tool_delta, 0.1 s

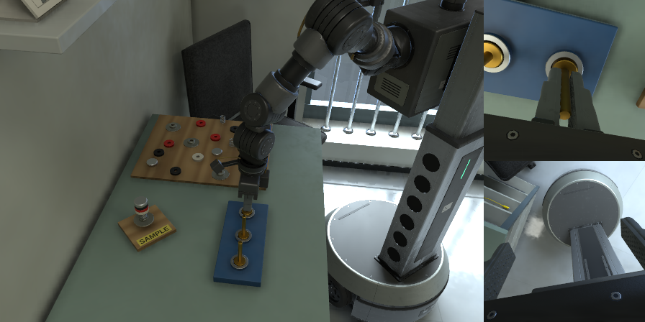R 419 541 1392, 0 100 0, 85 0 53, 110. L 35 778 768, -3 100 0, 12 0 99, 9. Base. Camera 1616, 2 64 77, 100 -2 0

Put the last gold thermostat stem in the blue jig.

R500500500 L501500502500497500491 B500500500
